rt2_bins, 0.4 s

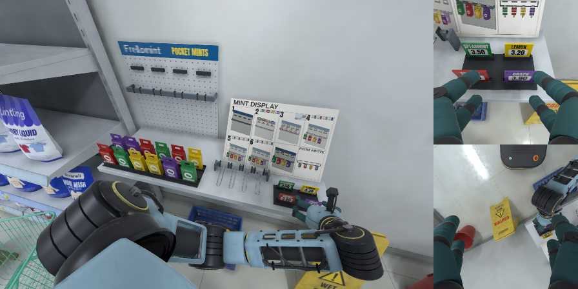R 375 -172 389, 0 0 -100, 0 100 0, 112, tips 19 -66 131, 19 66 131, -19 66 131, -19 -66 131. L 515 36 72, 66 39 -64, 51 -86 0, 66, tips 19 41 131, 19 -41 131, -19 -41 131, -19 41 131. Base. Head 45 40. Camera 113 59 559, 54 54 -64, 71 -71 0

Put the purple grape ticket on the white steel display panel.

0 128 128 128 128 128 128 0 128 128 128 128 128 128 128 128 128 128 128 128 137 116 121 128 128 128 104 128 128 128 128 128 128 128 128 128 128 128 128 128 128 128 128 128
